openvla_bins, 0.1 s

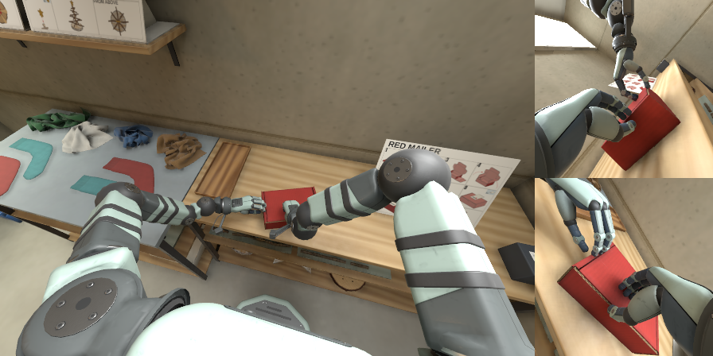R 74 143 728, -1 52 85, -11 -85 52, 30, tips 13 20 104, 18 65 105, 2 62 104, -11 64 102. L -28 128 755, 69 36 63, -71 49 50, 12, tips 13 -33 102, 18 -55 105, 4 -58 106, -11 -52 101. Base. Head 14 53. Camera 1524, 0 -60 -80

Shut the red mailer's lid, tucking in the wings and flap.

128 129 130 128 128 128 100 128 128 128 128 128 128 128 128 128 128 128 128 128 128 128 128 128 128 0 128 128 128 128 128 128 128 128 128 128 128 128 128 128 128 128 128
